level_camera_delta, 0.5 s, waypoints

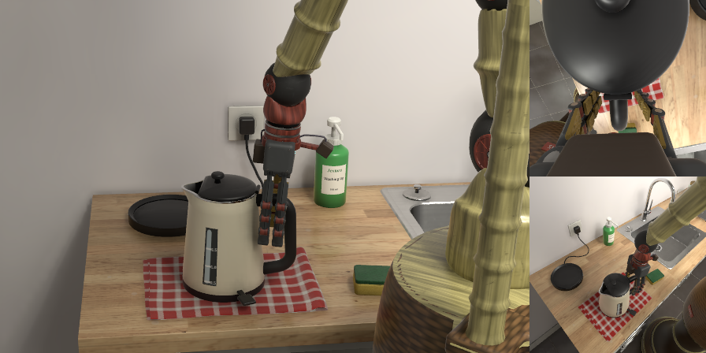R 31 706 1480, -7 100 0, 9 1 100, 70. Camera 1746, 1 38 93, 100 -2 0

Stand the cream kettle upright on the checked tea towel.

R511399499500500500505
